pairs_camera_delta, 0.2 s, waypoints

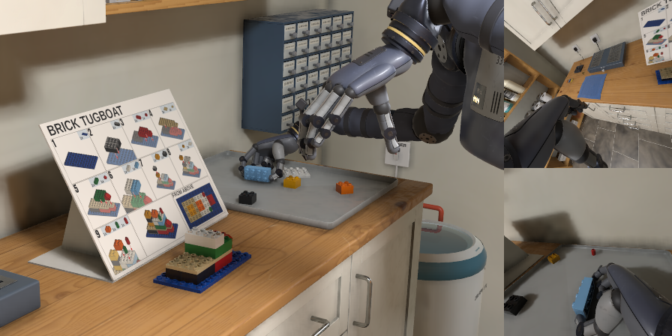R 13 21 2062, -32 84 -43, -90 -13 41, 39, tips 15 9 117, 15 83 118, 7 45 63, -10 42 56, -22 42 51. L 127 -28 1089, -2 96 27, 98 -3 20, 96, tips 15 12 123, 21 -106 124, 4 -106 125, -13 -107 122, -28 -104 102. Camera 589, 2 -96 -27

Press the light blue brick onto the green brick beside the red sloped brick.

R: position x=+0 y=+3 z=+1 rotation rx=+0.2 ry=+0.1 rz=-0.1 grip=-15 thumb thumb_x=+1 thumb_y=+12 thumb_z=-2 index index_x=+1 index_y=-12 index_z=-2 middle middle_x=+0 middle_y=+0 middle_z=+0 ring ring_x=+0 ring_y=+0 ring_z=+0 little little_x=+0 little_y=+0 little_z=+0 | L: position x=+0 y=+0 z=+0
